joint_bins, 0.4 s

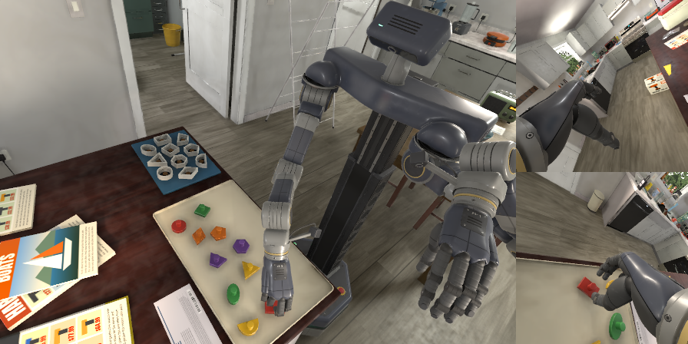R joints -30 54 -8 54 21 -74 -23, 553 178 68, 0 -1 -100, 51 86 -1, 35, tips 15 22 124, 24 71 125, 6 71 126, -10 40 66, -21 39 59. L joints 75 94 -45 109 59 -90 43, 489 383 409, 40 15 -91, -85 -31 -42, 96, tips 15 12 123, 21 -106 124, 4 -106 125, -13 -107 122, -28 -104 102. Torso joints 656. Base. Camera 880 356 821, -53 -52 -67, -77 63 12

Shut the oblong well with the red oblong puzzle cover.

127 126 128 123 128 134 127 93 128 128 128 128 128 128 128 128 128 128 128 128 128 128 128 128 128 128 128 128 128 128 255 128 128 128 128 128 128 128 128 128 128 128 128 128 128 128 128 128 128 128
